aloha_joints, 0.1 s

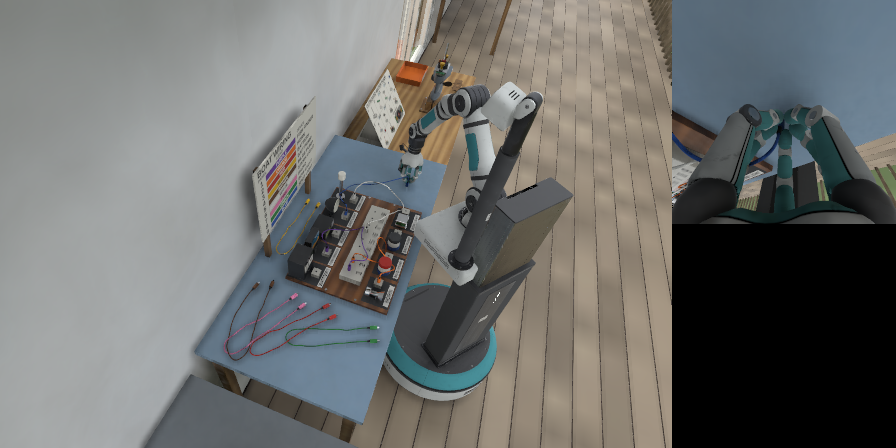R joints 8 34 112 8 43 135, 514 -38 844, -13 11 -99, -85 -52 5, 14, tips 0 -15 146, 14 -5 146, 9 12 147, -8 14 147, -15 -6 147. Torso joints 664. Base. Camera -575 1032 2196, 56 -35 -76, -49 -87 4
[0.135, 0.589, 1.950, 0.135, 0.750, 2.358, 0.09, 0.000, -0.015, 0.146, 0.014, -0.005, 0.146, 0.009, 0.012, 0.147, -0.008, 0.014, 0.147, -0.015, -0.006, 0.147, 0.664, 0.000, 0.000, 0.000]

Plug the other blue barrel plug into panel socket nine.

[0.070, 0.501, 2.094, -0.043, 0.524, 2.567, 0.08, 0.000, -0.015, 0.146, 0.013, -0.005, 0.146, 0.009, 0.012, 0.147, -0.008, 0.010, 0.146, -0.012, -0.002, 0.146, 0.664, 0.000, 0.000, 0.000]
